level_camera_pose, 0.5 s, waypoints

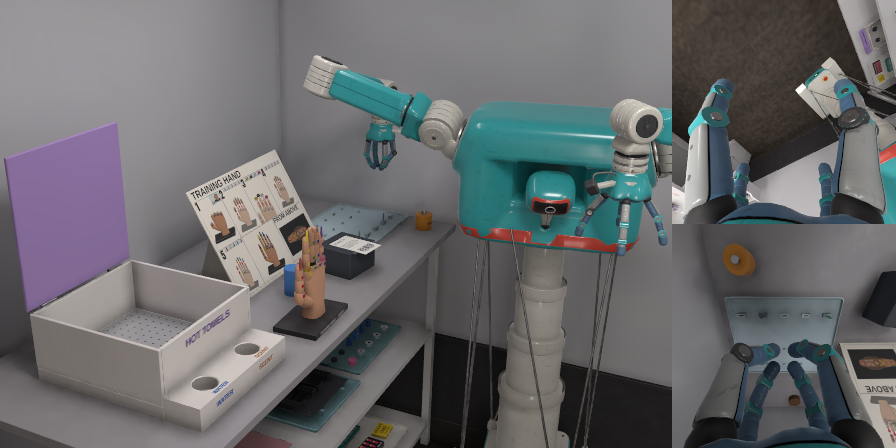R 126 714 2329, -2 100 0, -95 -2 -31, 17, tips 0 -15 123, 15 0 123, 0 15 123, -15 0 123. L 522 573 1433, 0 100 0, -96 0 29, 126, tips 0 73 123, 73 0 123, 0 -73 123, -73 0 123. Base. Camera 921, 0 36 93, 100 0 0
R531678832498600500405498469017t500500500i500500500m500500500r500500500 L631643608500600500404500529126t500500500i500500500m500500500r500500500 B500500500

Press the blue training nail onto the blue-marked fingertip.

R536707844498600499405498470017t500499500i501500500
